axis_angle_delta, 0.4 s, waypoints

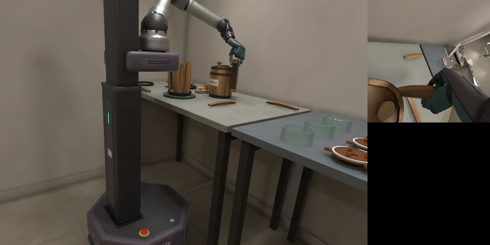R 560 -56 1018, -27 -13 -95, 43 -90 0, 17, tips 15 24 124, 15 67 125, 7 45 63, -10 43 56, -22 41 51. Base. Camera -503 -979 1073, 59 76 -29, 80 -60 6

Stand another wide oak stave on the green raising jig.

position: -8.8 7.0 0.1; rotation: -0.04 0.15 -0.99 38.9; gripper: 0.2; thumb: 0.2 2.2 -0.6; index: 0.4 -2.2 -0.7; middle: 0.0 0.0 0.0; ring: 0.0 0.0 0.0; little: 0.0 0.0 0.0
base: 0.0 0.0 0.0
